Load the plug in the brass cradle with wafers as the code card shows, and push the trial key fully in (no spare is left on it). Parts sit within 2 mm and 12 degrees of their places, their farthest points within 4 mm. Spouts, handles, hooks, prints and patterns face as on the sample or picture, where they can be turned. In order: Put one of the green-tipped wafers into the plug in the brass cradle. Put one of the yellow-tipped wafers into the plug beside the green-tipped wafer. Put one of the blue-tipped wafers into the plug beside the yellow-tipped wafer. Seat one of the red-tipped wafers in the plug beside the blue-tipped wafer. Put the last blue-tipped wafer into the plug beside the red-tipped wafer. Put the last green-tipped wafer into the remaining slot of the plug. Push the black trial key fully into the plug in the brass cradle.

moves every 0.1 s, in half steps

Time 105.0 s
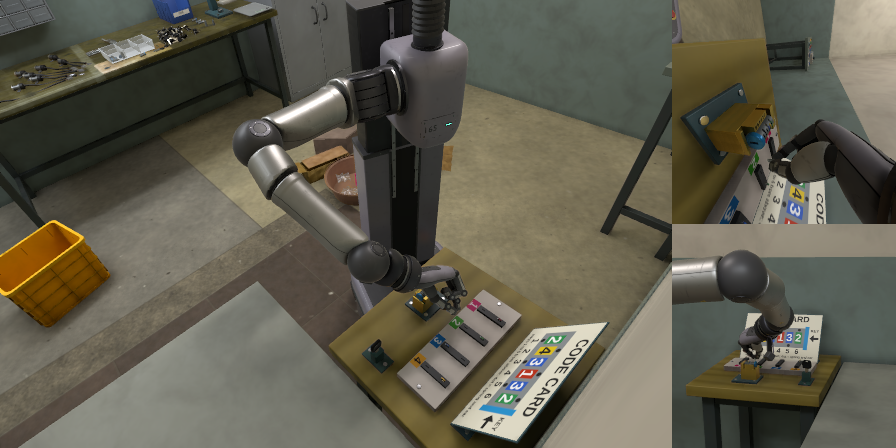C544 R536663354544579457581487558000t512534604i514544605m506536557r492535551e453598406

R474498496503500500500
hold
R497498500
R500498500500500500500
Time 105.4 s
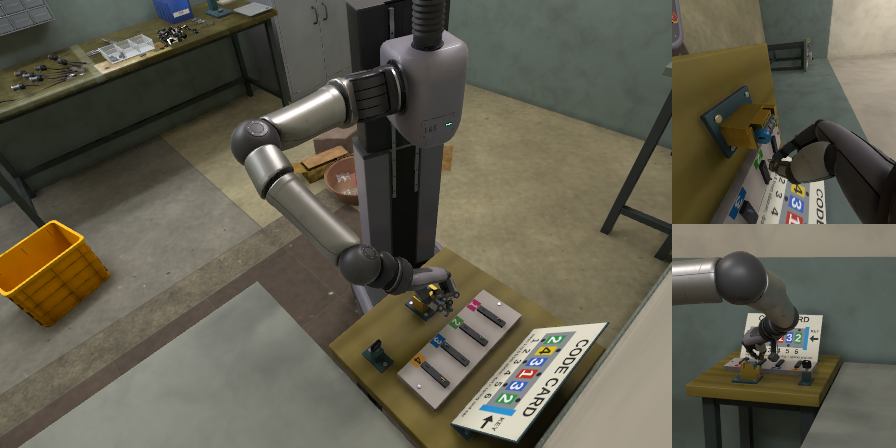C544 R532663354544579458581486558000t512534604i514544605m506536557r492535551e451599407

hold
R502500501
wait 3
R503496502500508500500
R502492504502520501500
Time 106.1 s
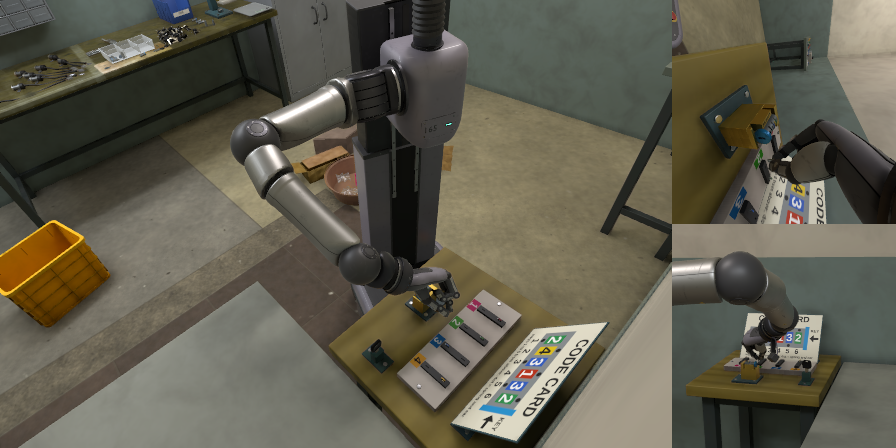C544 R533663354543579457582486556000t512534604i514544605m506536557r492535551e451599407

R504488505504540501500
R506484509507558500500
R510480510507572500500
R515474511508582499500
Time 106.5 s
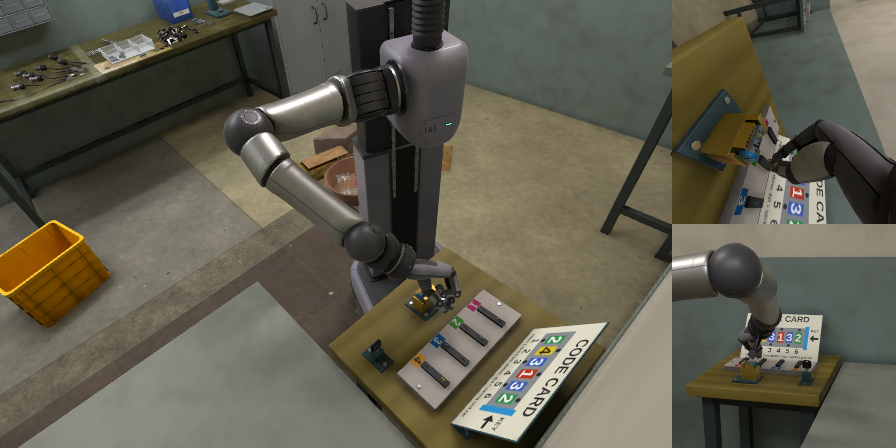C544 R533661354529581449594486531000t512534604i514544605m506536557r492535551e449595411

R515470511508590499500
R510470507510598497500
R500470503510604500500e663330486
R496472502509606501500e676362496
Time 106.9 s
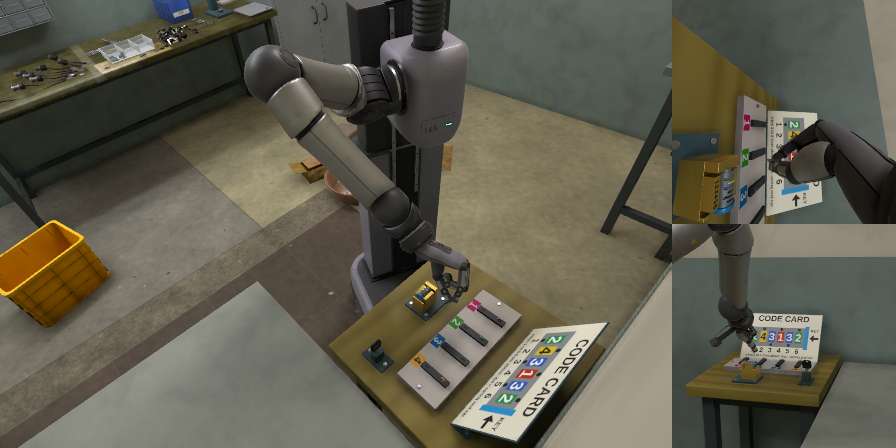C544 R535656356498585447594484471000t512534604i514544605m506536557r492535551e466568407

R496476502506606505500e681394505
R496482505505604506500
R497490508503604507500
R495496511501604508500e667470521
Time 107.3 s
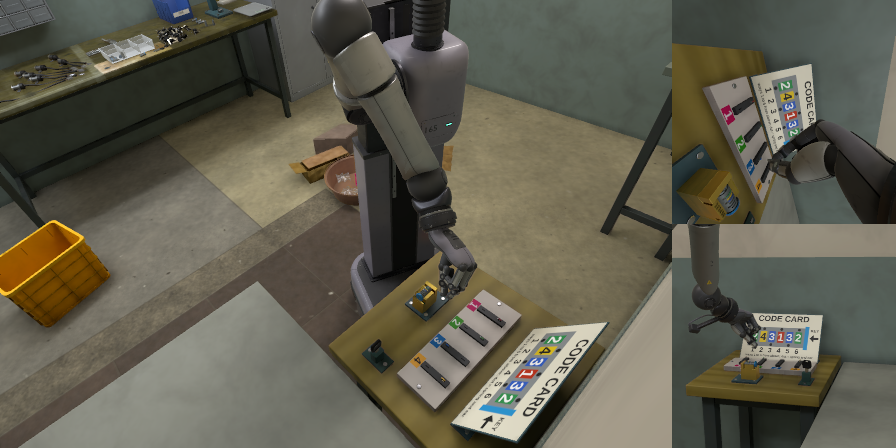C544 R532653356467586461562488422000t512534604i514544605m506536557r492535551e496553409

R492500511499604509500e648494517
R489504512497604510500e625512508
R486506512497604510500e600528495
R485508514499604512500
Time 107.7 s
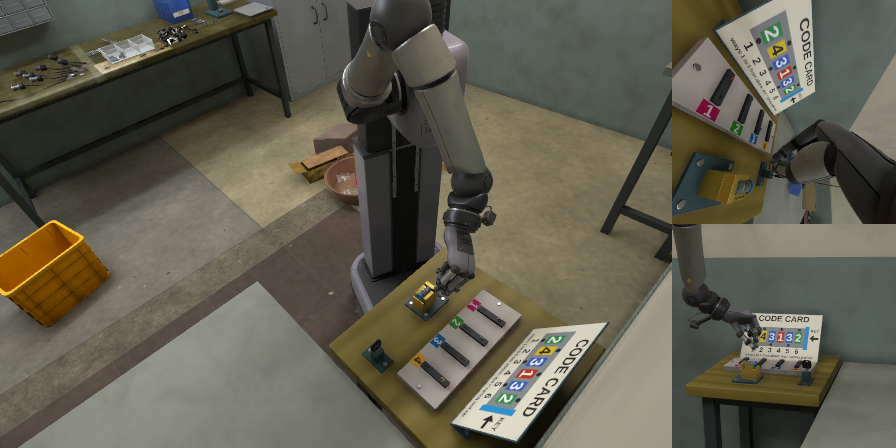C544 R529653358446583486508488401000t512534604i514544605m506536557r492535551e518553410

R485508514500604510500
R482510514500602510500
R483508513499600509500
R482508512499596509500
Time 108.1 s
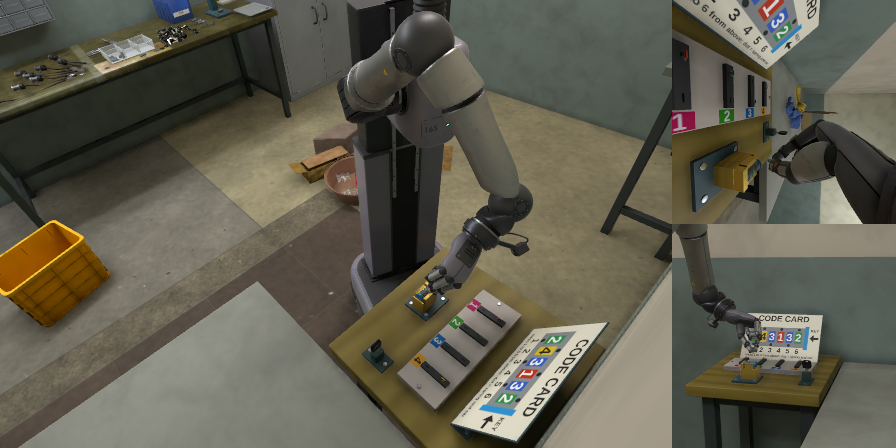C544 R527655361442580515459487410000t512534604i514544605m506536557r492535551e526562405

R483508510499584509500
R486510509500568507500
R490510507501548506500
R494508505499528504500
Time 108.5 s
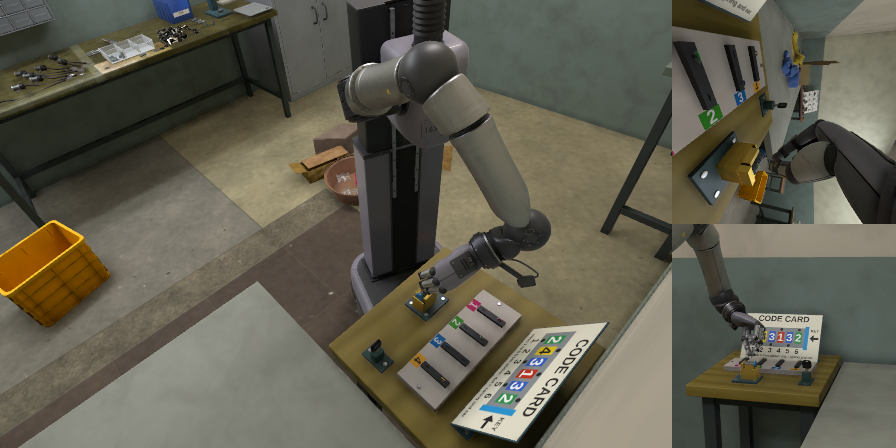C544 R524656363451578539424484437000t512534604i514544605m506536557r492535551e527570399

R498506503
R499504502
hold
hold
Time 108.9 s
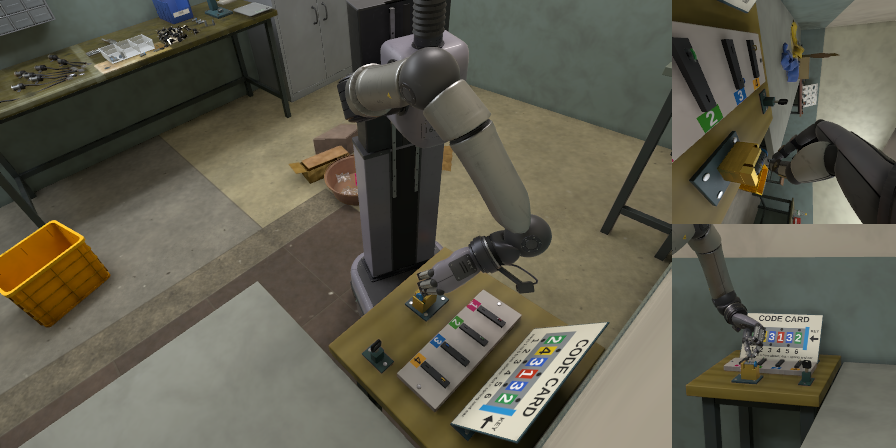C544 R524657363451577541422483439000t512534604i514544605m506536557r492535551e527572398

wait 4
R500500503500502500500
hold
hold
R502498501
hold
hold
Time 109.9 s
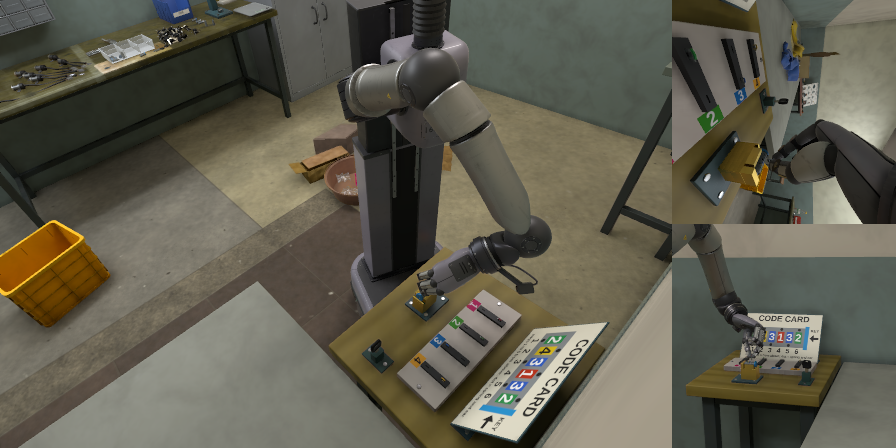C544 R524657363451577541422483440000t512534604i514544605m506536557r492535551e527573398

R502500501
R502504501
R502506501
R502504501497500500500
R502502501
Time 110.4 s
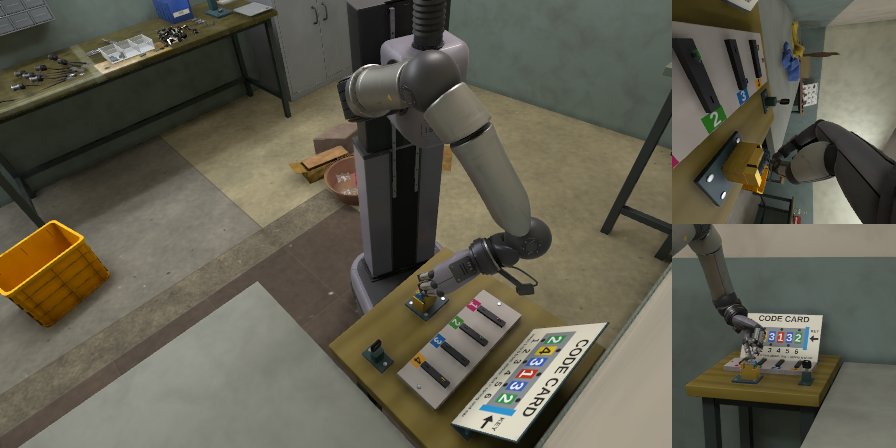C544 R524658363451577541422483440000t512534604i514544605m506536557r492535551e527573398

R502500501500500500500
R502500501502500497500
R500500503504500495500
R502500504505500494500
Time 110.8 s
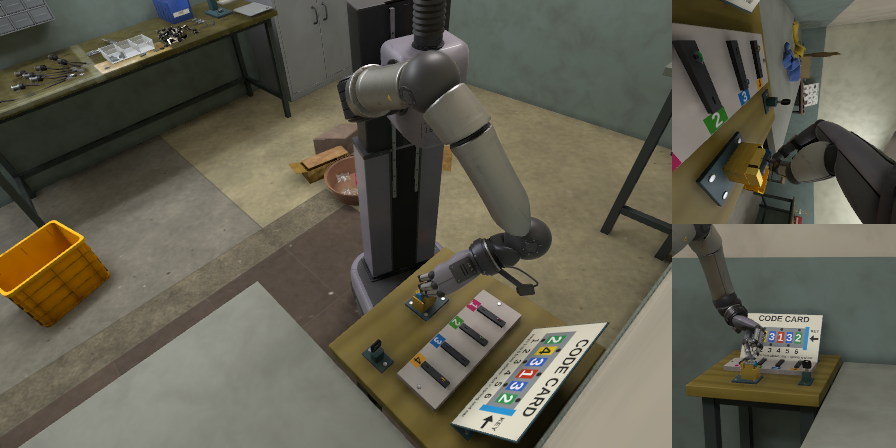C544 R525659363452578541422484440000t512534604i514544605m506536557r492535551e527573397

R502498504507500493500
R502498504507500493500
R502498501506500495500
R502498501504500495500
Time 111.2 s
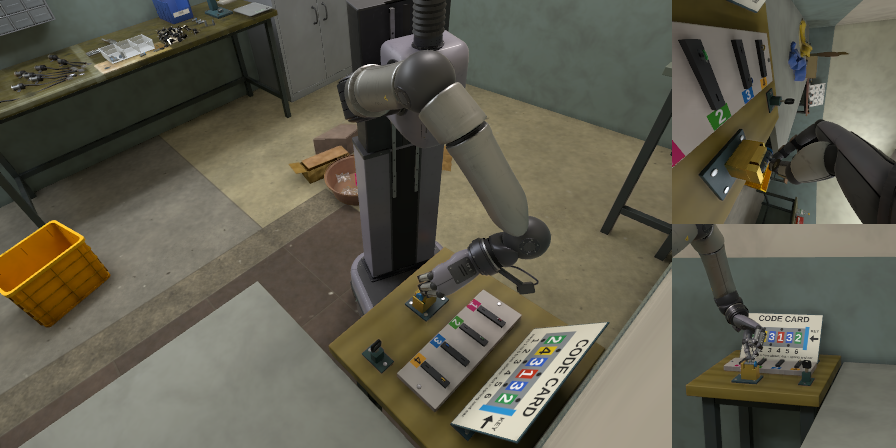C544 R525659363455578544421489439000t512534604i514544605m506536557r492535551e525573397

R502500501502500497500
R499500502
R497500500499500502500
R497500500496500505500
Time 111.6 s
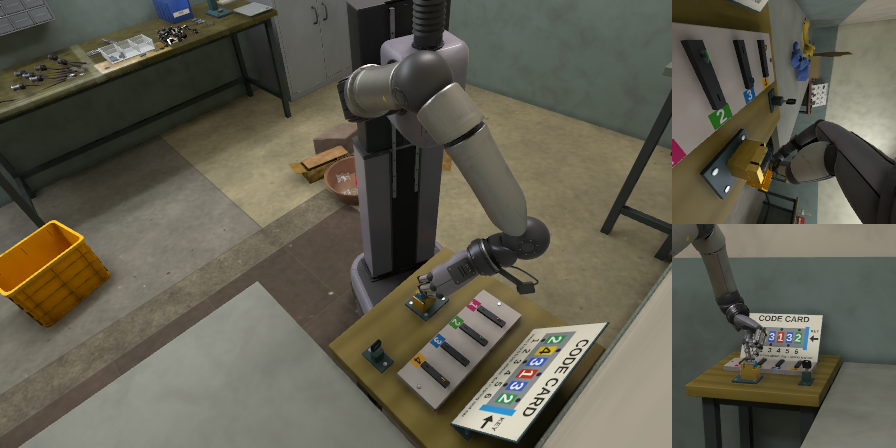C544 R525659363456578545421491439000t512534604i514544605m506536557r492535551e525573397

hold
R500498500496500505500
hold
hold
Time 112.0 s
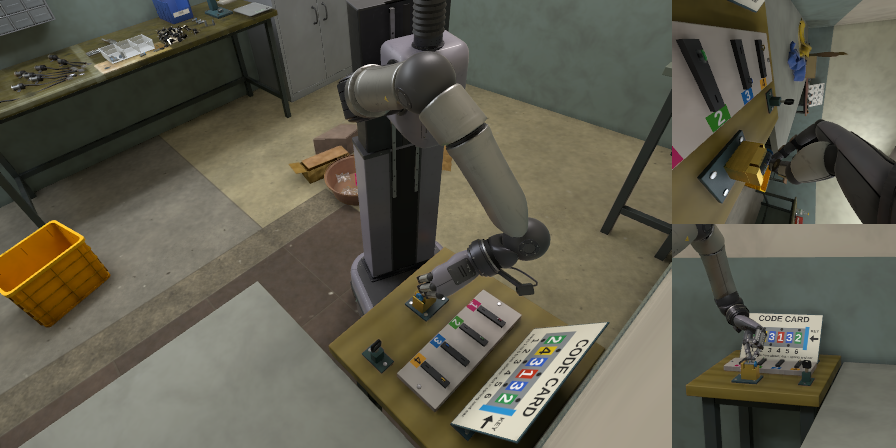C544 R524659363454578543421488439000t512534604i514544605m506536557r492535551e526573397

hold
Rt500502500
hold
hold
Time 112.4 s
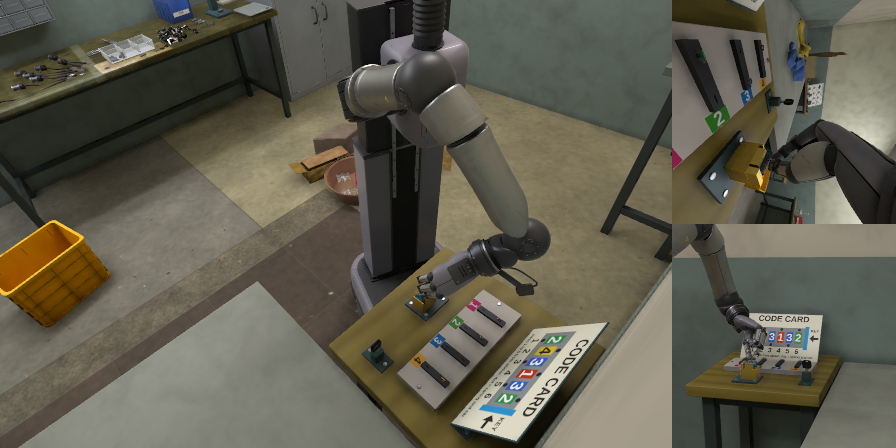C544 R524659363454578543421487439000t512533605i514544605m506536557r492535551e526573397

Rt500504499
hold
hold
hold
